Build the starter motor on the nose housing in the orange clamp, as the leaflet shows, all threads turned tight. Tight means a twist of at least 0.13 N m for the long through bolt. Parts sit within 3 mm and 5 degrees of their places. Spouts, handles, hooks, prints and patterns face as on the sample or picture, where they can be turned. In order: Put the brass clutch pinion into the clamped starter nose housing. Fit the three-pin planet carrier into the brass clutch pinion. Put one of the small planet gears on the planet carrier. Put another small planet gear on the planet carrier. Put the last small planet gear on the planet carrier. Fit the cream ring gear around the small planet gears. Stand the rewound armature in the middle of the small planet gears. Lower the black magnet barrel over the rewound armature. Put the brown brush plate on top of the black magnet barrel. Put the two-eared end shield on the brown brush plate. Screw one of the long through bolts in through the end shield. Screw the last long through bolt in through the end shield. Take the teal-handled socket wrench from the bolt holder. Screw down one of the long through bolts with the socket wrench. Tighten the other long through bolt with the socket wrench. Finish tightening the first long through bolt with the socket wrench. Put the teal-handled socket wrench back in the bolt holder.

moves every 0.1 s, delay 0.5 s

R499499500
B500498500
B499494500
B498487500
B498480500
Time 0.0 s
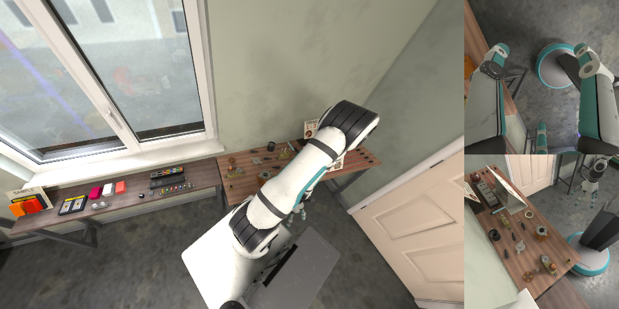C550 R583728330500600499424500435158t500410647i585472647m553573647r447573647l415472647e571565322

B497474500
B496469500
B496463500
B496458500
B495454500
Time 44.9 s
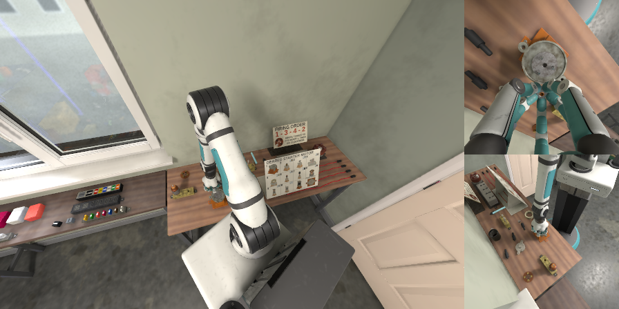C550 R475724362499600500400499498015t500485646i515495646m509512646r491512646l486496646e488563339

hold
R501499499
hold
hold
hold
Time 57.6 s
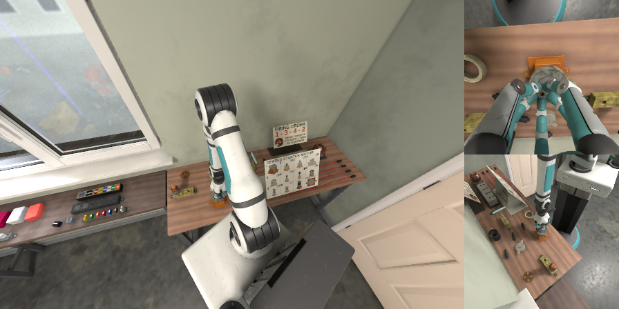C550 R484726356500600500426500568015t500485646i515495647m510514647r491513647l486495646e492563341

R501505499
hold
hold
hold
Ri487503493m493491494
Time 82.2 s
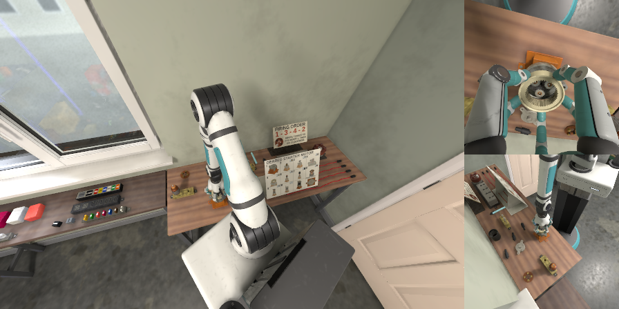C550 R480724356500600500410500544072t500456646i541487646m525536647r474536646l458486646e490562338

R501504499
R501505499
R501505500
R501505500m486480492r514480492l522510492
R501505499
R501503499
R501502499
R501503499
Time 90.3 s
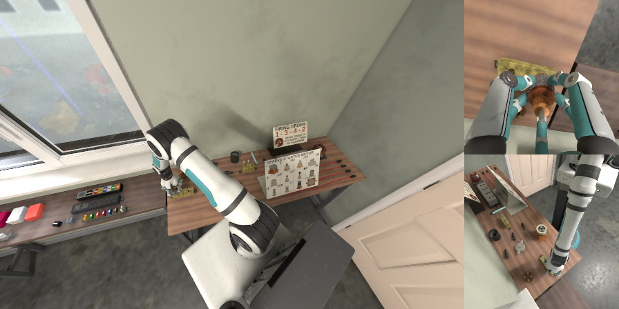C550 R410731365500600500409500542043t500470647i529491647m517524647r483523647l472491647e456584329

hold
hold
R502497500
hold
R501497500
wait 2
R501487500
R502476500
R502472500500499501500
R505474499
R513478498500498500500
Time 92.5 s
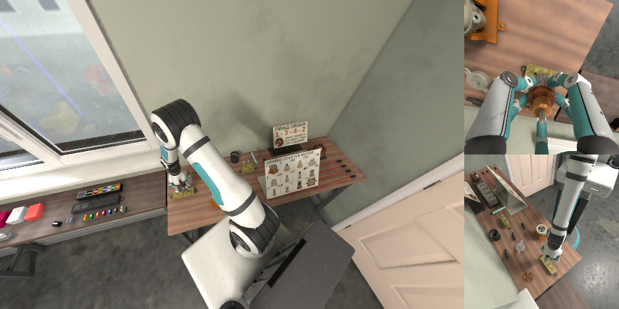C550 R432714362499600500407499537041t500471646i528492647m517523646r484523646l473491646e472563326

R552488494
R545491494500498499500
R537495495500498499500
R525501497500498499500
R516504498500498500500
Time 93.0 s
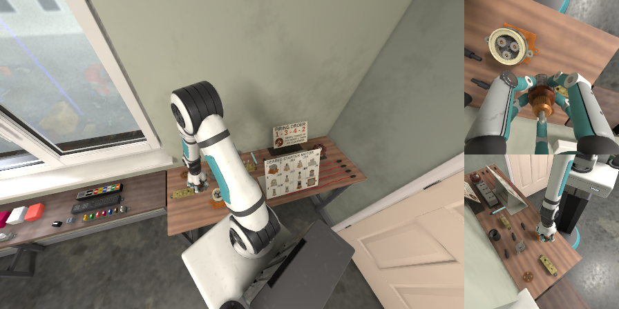C550 R460708359499600500406499533041t500471646i528491647m517523646r484523646l473491646e488552325

R508503499
hold
R501497499500500499500
hold
hold
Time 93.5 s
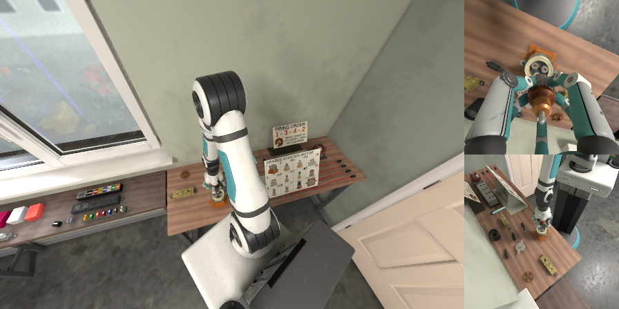C550 R479707357499600500404499529041t500471646i528491647m517523646r484523646l473491646e496549325

hold
hold
R501499499
hold
hold
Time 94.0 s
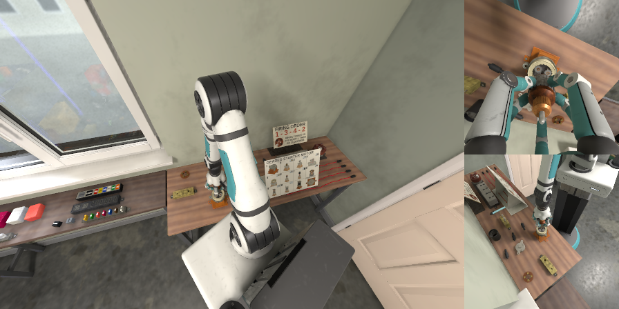C550 R480707357500600500404500528041t500471646i528491647m517523646r484523646l473491646e497549325

hold
Ri463509476
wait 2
R500499500
R500501500
R501502500500500501500
R501503499
R501503499
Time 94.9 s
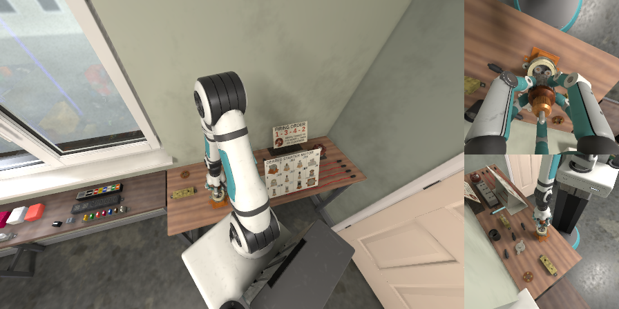C550 R480708357500600500404500528041t500471646i528491647m517523646r484523646l473491646e496549326

R501503500
R501503500
R501503499
R501503499
R501503500
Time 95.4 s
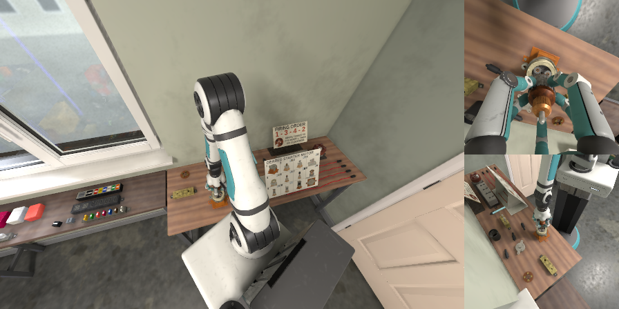C550 R480710356499600499404499528041t500471646i528491647m517523646r484523646l473491646e495551328

R501503500
R501503499
R501504499
R500504499
R500503499
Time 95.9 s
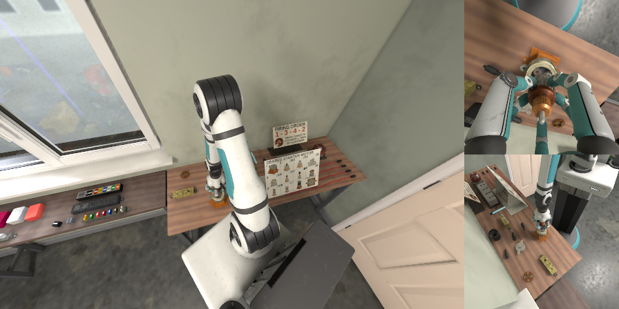C550 R480713357499600500404499528041t500471646i528491647m517523646r484523646l473491646e494553330

R501502499
R501502499r520472479l533509479
R501500500
hold
hold
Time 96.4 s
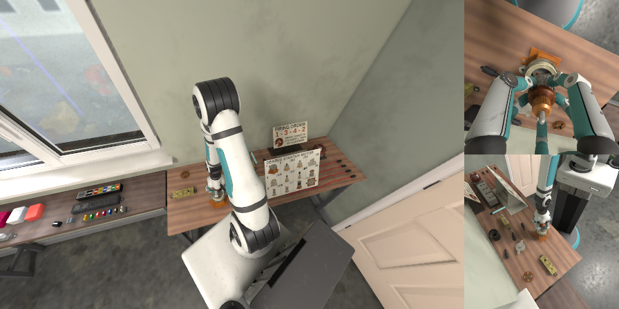C550 R480716356499600500404499528041t500471646i528491647m517523646r484523646l473491646e493555333

R501498499
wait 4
R502499500t500515493i477505489m488482489r512483490l520505490
Rt500501499i498501499m499498499r501498499l502501499
Rt500499500i501500500m500501500r500501500l499500500
hold
Rt500500499m500500499r500500499
R501499499t500499500i500499500l500499500
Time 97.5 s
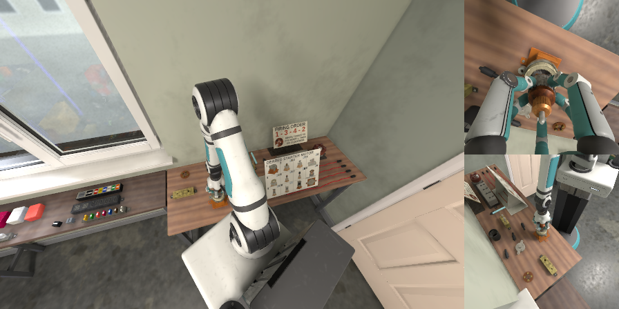C550 R480717356499600500404499528041t500471646i528491647m517523646r484523646l473491646e493556333

R501496499t500496500i503498500m502502500r498503500l496498500
R501493499t500493500i506497499m504505500r495506500l494497500
R501487500t500495500i505498499l494498500
R501483500t500498500i502499500m502503500r497503500l497499500
R501483500m500501500r499500500
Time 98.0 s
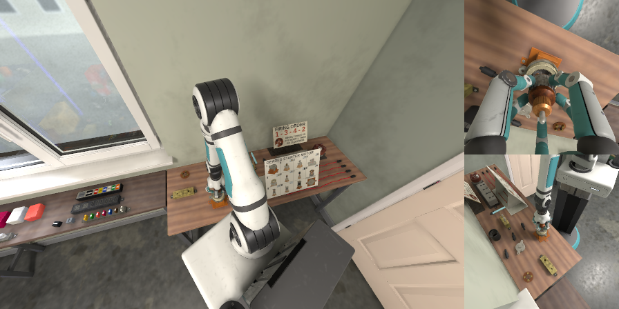C550 R480717357499600500404499528046t500469646i531491647m519525647r483525647l471491646e493556333

R501486499
R501491499
hold
hold
hold
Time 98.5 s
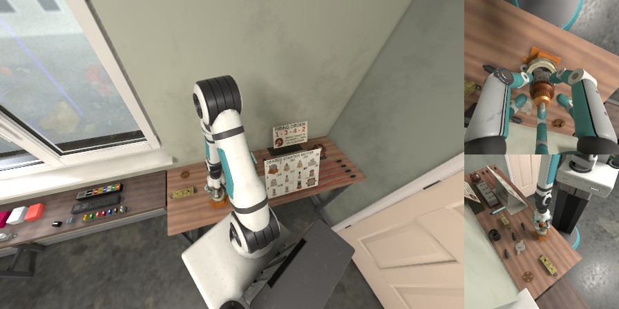C550 R480712357499600500404499528058t500463647i535488647m522530647r478530647l465488647e495551328

R502488501501499500500t500497500i503499500m502503500r498503500l496499500
R503478504501498500500t500493500i507498500m504506500r496506500l493498500
R504474509501497500500t500490500i510497500m506508500r494508500l490497500
R506477516501497500500t500491500i509497500m505507500r495508500l491497500
R509484525502497500500
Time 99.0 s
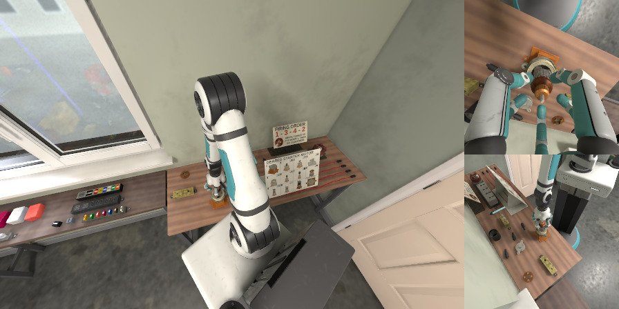C550 R480709357499600500404499528058t500463647i535489647m522530647r478530646l465488647e496550327

R511492532502497500500
R513502539502497500500m501501500r499501500l499500500
R514510545502497500500
R516516548502497500500
R517518550502497500500
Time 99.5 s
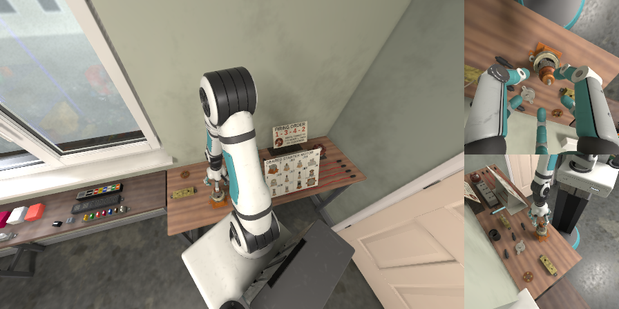C550 R482698364499600502403498524079t500452647i545485647m527538647r472538647l455485647e502545320

R517519550503497500500
R517519550503497500500
R517519550503497500500
R517520550503497500500
R516520550503497500500
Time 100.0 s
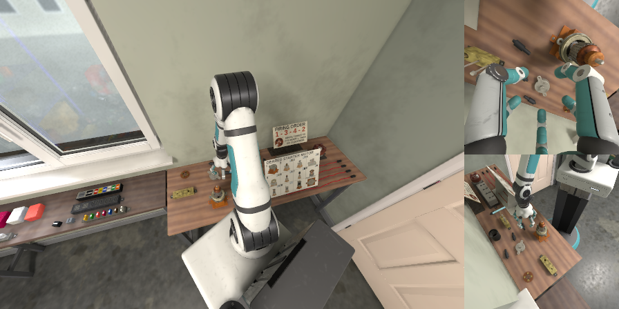C550 R490704388498600505402498518081t500452647i546485647m528539647r472539647l454485647e504553334

R516519550503497500500
R516519550503497500500
R515520548503497500500
R513520542502497500500
R511518534502498500500
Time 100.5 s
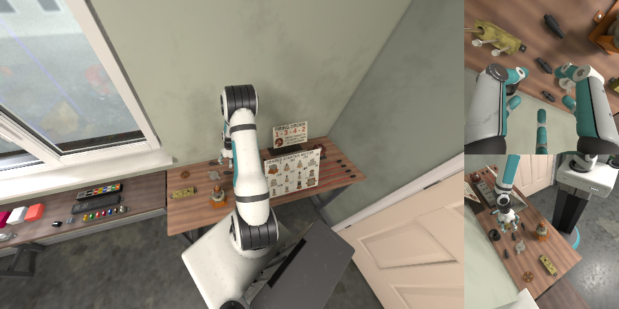C550 R498715415498600508401497512081t500452647i546485647m528539647r472539647l454485647e508570351

R508516523503498500500
R504512513503498500500
R502506505
R501501501
hold
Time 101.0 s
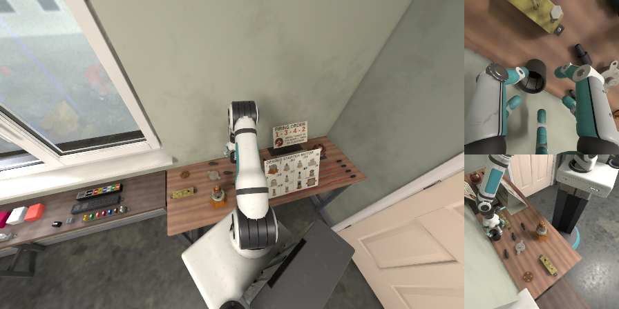C550 R505726439497599511400496507081t500452647i546485647m528539647r472539647l454485647e513589362

hold
hold
hold
R499498498
hold
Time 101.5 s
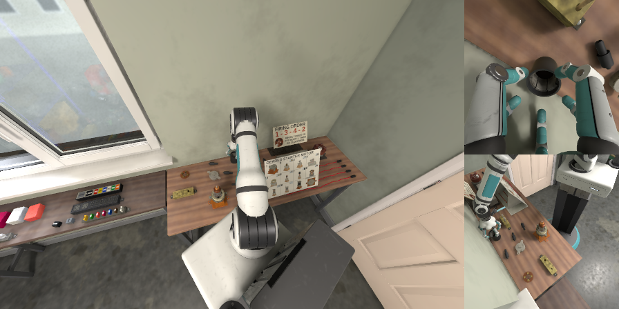C550 R507730443497599513400496505081t500452647i546485647m528539647r472539647l454485647e513594364

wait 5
R500508498
R501518498500499499500
R501521498
R500515499
R500508499
hold
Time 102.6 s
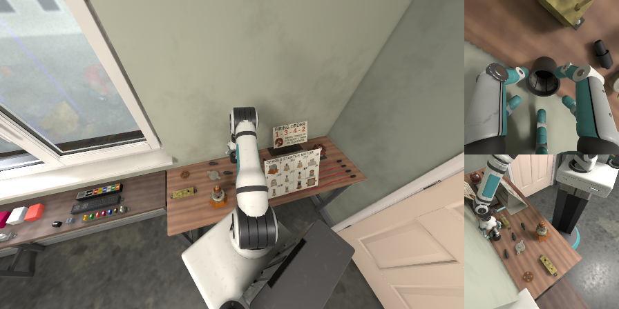C550 R506730443497599513400496505081t500452647i546485647m528539647r472539647l454485647e513595364

hold
hold
Rt500504500i496501500m498497500r502497500l503501500
Rt500507500i493502500m496494500r504494500l507502500
Rt500510500i490503500m494492500r506492500l510503500
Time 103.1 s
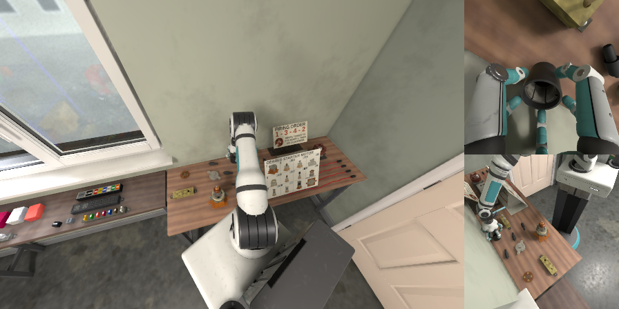C550 R507738443498599513400497504081t500452647i546485647m528539647r472539647l454485647e513601365

Rt500505500i494502500m497496500r503496500l505502500
Rt500500499i499500500r503496500l501500500
Rt500510497i486505495m491488496r508489496l513504496
Rt500521492i472509487m483476488r517477488l527509488
Rt500529488i462513480m477469481r522469481l537512481
Ri463512481
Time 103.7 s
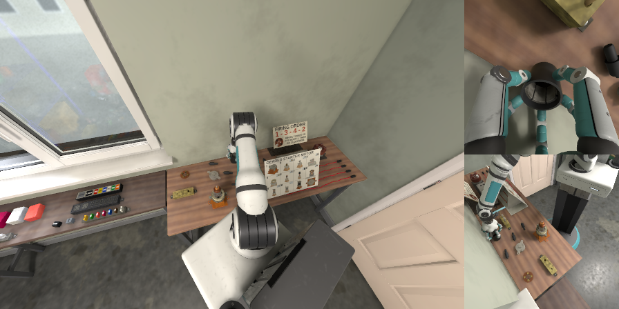C550 R507738443498599513400497504068t500458647i540487647m525534647r475534647l460487647e513600365

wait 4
R500497499
hold
hold
R500486498501503500500i464511482m479469482l535513482
R499475495500506500500
R496466488500508500500
R493463478500509500500
R490461467500510500500
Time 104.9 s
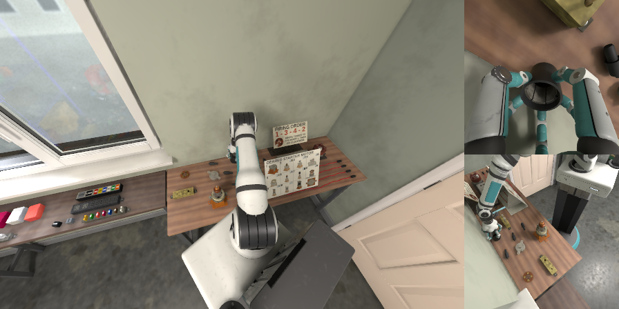C550 R507738443498599513400497504064t500460646i538488646m523532646r476533646l462487646e513601365

R487463458499510500500
R486466453499511500500
R485469452499511501500
R485470451499511501500
R484471450499512500500
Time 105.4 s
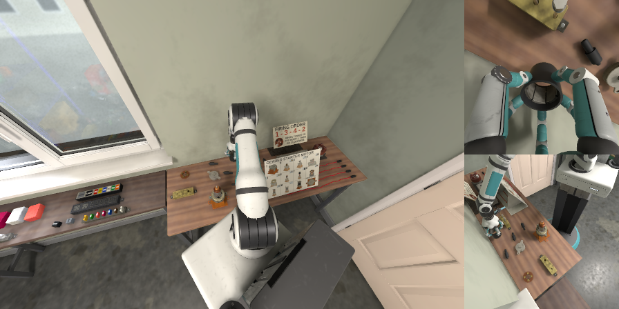C550 R504722434499599514402497519064t500460646i538488646m523532646r477533646l462488646e511583359

R484471450499512500500
R484472450499512500500
R485471451499512500500
R485471451499512500500
R485471451500511500500
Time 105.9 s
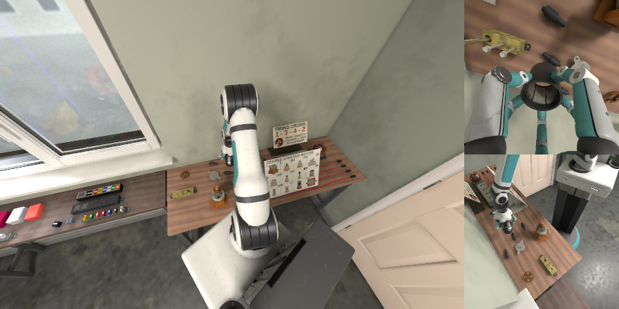C550 R496707409502599513408497539064t500460646i538488646m523532646r477533646l462488646e507561343

R485472450500511500500
R485473451499511500500t500526489m478469481r520469482
R485476453499511500500
R487481459499511500500
R490488465499511500500
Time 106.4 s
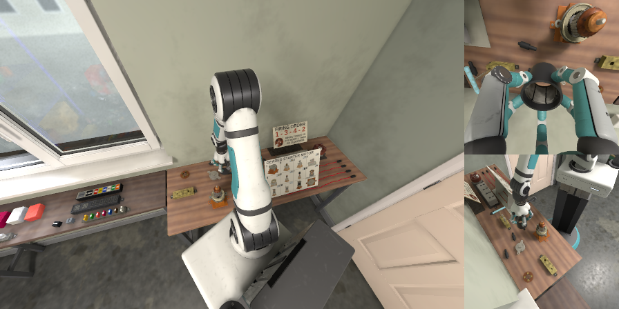C550 R488692383505599512419497558064t500460646i538488646m523532646r477533646l462488646e504545322

R493497475500510500500
R495505484500509500500
R498515492500507500500
R500522497499505501500
R501522500
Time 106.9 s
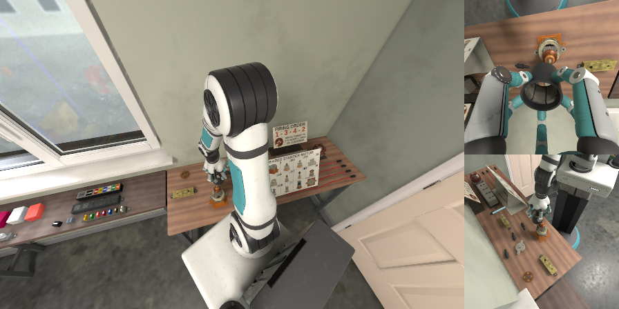C550 R481682361507599511432497574064t500460646i538488646m523532646r477533646l462488646e506537303

R501517501
R501508500
R501501499
hold
hold
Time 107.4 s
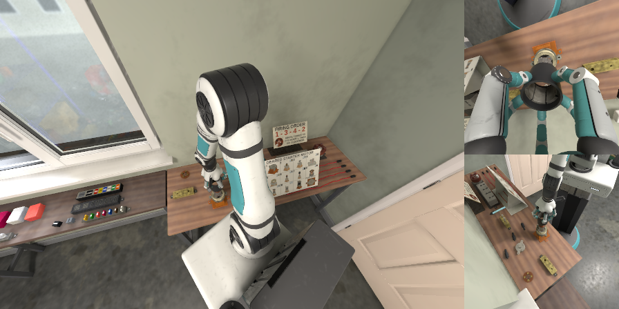C550 R480691356508599510441497581064t500460646i538488646m523532646r477533646l462488646e501540308

Rr520468481
hold
R502498500
R502499500
R502499500
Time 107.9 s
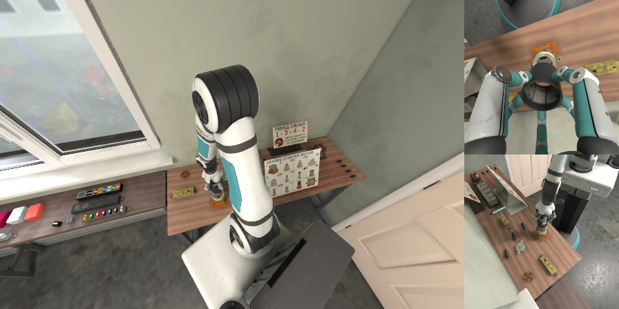C550 R480694356508599510441497581064t500460646i538488646m523532646r477532646l462488646e500541311

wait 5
R501508499
R502520500
R502527500
R501527500
R501526499
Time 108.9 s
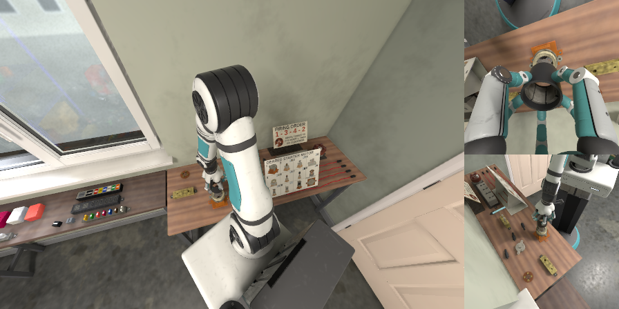C550 R480694356508599510441497581064t500460646i538488646m523532646r477532646l462488646e500541311

R502522499
R502512499
hold
hold
hold
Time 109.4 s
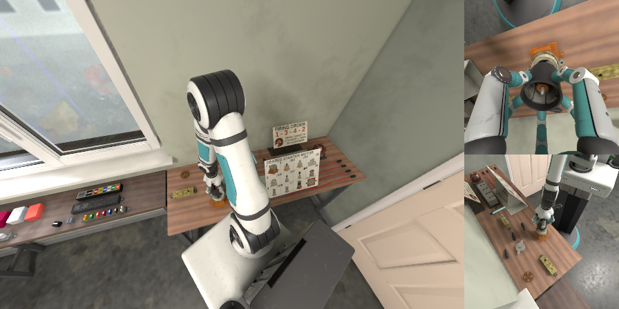C550 R480707356508599509441497581064t500460646i538488646m523532646r477532646l462487646e492549323

hold
hold
R501499500
R501502499
R501504499
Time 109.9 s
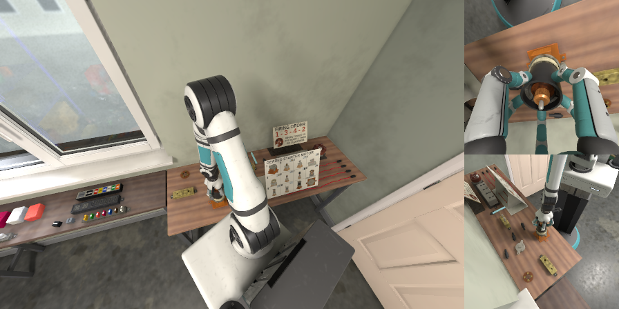C550 R480712356508599510441497581064t500460646i538488646m523532646r477532646l462487646e491552326

R501503499
hold
hold
Ri465510483m479469481r519468481
hold
hold
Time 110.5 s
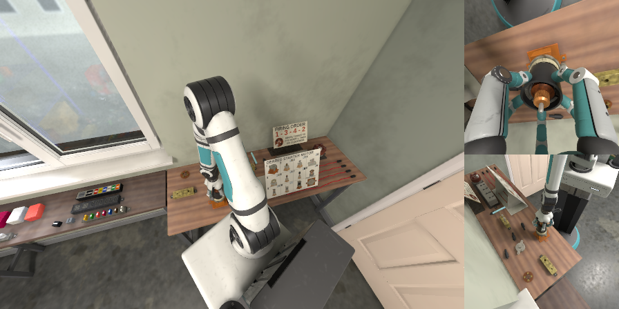C550 R480713356508599510441497581064t500460646i538488646m523532646r477532646l462487646e490553328

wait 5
R501500500t500514496i481506494m488483493r510482493l519507493
R500499500t500501500i499500500m500499500r500499500l501500500
Rt500499500i501500500m500501500r500501500l499500500
R501500500
Rt500500499m500500499r500500499
R501499499t500499500i500500499l499500500
R501496499t500495500i504498500m503503500r497503500l496499500
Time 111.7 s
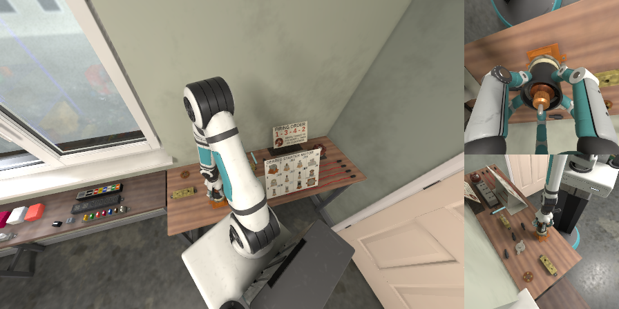C550 R480714356508599510441497581065t500459646i539487647m524533647r476533646l461487646e489553328

R501492499t500491500i509497500m506507500r495506500l492497500
R501487500t500493500i508498500
R501485500i505499500m503504500l496499500
R501490499i501500500
hold
hold
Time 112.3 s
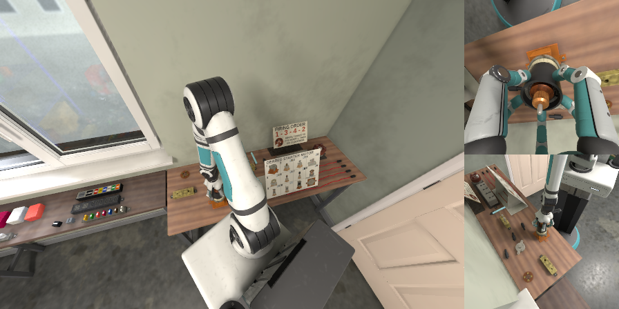C550 R480713356508599510441497581072t500455646i542486646m526535646r474536646l458486646e490552326

hold
R499491502500504500500t500503500i497501500m498498500r502498500l503501500
R496483503500507501500t500504500i495501500m497496500r503497500l504501500
R488483505500509502500t500504500l505501500
R480489508500510502500t500504500i495501500m497496500r502497500l504501500
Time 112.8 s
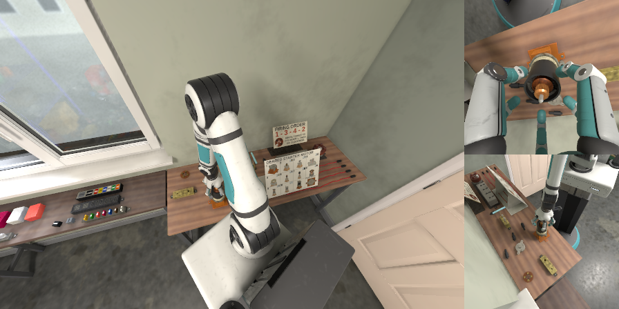C550 R480708356508599510441497581084t500450646i548485646m530540646r470540646l452485646e492549324

R470498514499510502500t500504500i496501500m497497500r502496500l504501500
R463506518499510502500t500504500i497501500l503501500
R458513520499511502500i495502499m497496499r503496499l505502499
R456518521500511502500t500512497i483506495m490486495r510487496l517506495
R456520523500511502500t500500501i500501500m500500501r501499500l501500500
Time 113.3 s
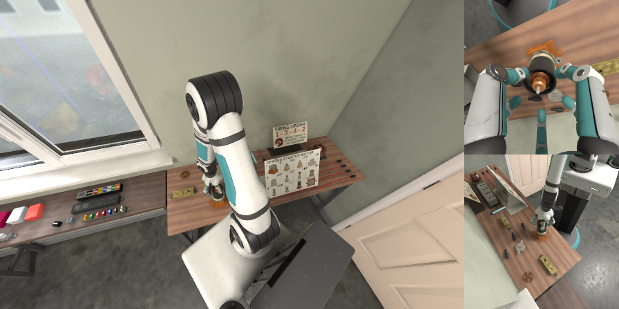C550 R476703358507599509450496586077t500454646i544486646m527537646r473538646l456486646e493547320

R458520526500512503500i504499501m502503501r498502501l497499501
R460520529499512503500t500494502
R462520531499512502500
R464520534500511502500r499501501
R466520536500511503500
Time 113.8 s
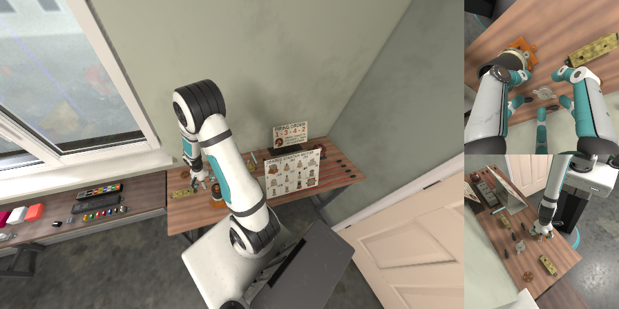C550 R455709368506600506468496595057t500463645i533489644m520528644r479529644l467489644e480558328

R469520538500511503500
R471521540500511502500
R473523539500511502500
R474525537499511502500
R479525530499510502500
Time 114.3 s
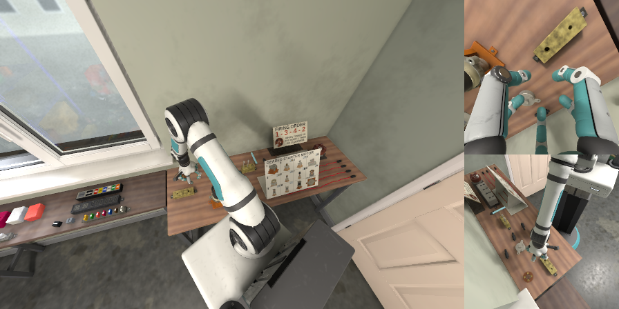C550 R433720385504600504490497599069t500458647i540487646m524534646r475534646l461487646e469577338

R485525523500510502500
R492521514501509502500
R497516507500508501500
R499508502500505501500
hold
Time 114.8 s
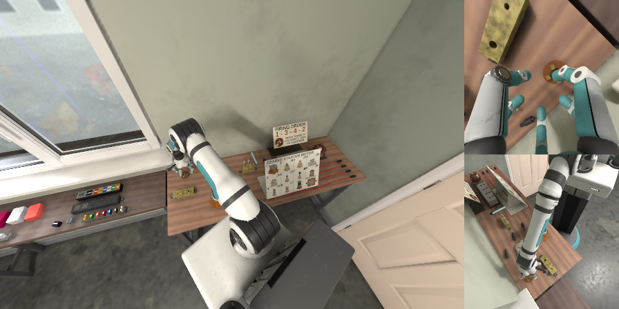C550 R418733404502600501511499599069t500458647i540487646m525534646r475534647l460487646e464603347

R501499500
hold
hold
hold
hold
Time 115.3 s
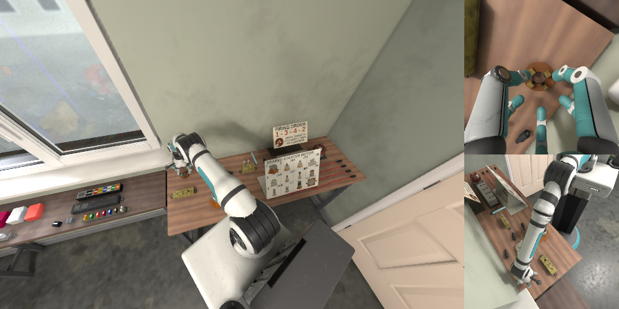C550 R414742409501600500524500597069t500458647i540487646m525534646r475534647l460487646e464614348

R501498500
hold
hold
hold
Rt500489500r500501500l499500501
hold
Rm501500500l499500500
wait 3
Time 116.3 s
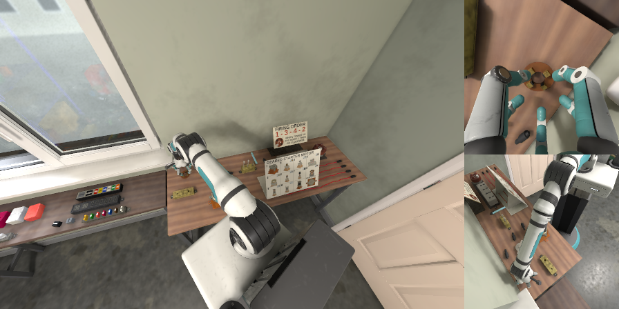C550 R414742410500600500524500597069t500457647i540487646m525534646r475534647l460487646e464614348

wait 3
R501507499
R501515499
R501518499
R501514499
R501507499
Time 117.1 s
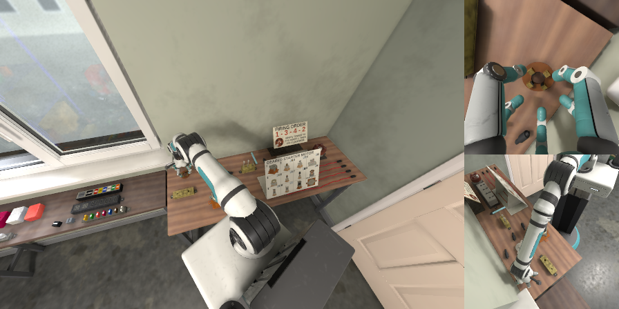C550 R414742410500600500524500597077t500447647i540487646m525534646r475535647l459487646e464614348

hold
hold
hold
Ri492502501l508502501
hold
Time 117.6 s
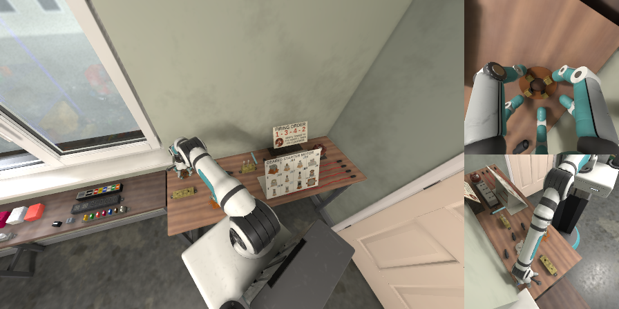C550 R414749409501600500524500597077t500447647i540487646m525534646r475535647l459487646e463621348

Ri492503500l508502500
Rl505502500
Ri494502498l508503498
Ri491502498l511503497
Ri488502497l513503496
Ri487501496l514502495
Ri485500495l514501495
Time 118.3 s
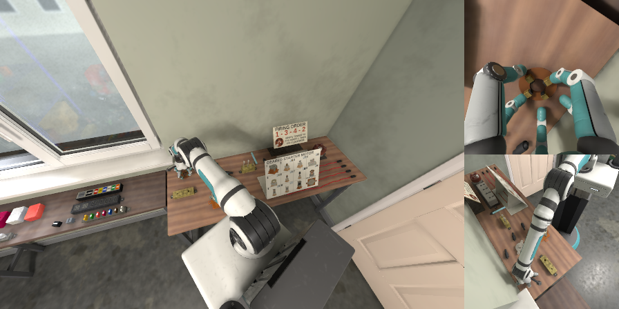C550 R414749409500600500524500597077t500447647i534489647m525534646r475535647l465489648e463621348

Ri485499495l515499495
hold
hold
R502489500500501500500
R502478499500502500500
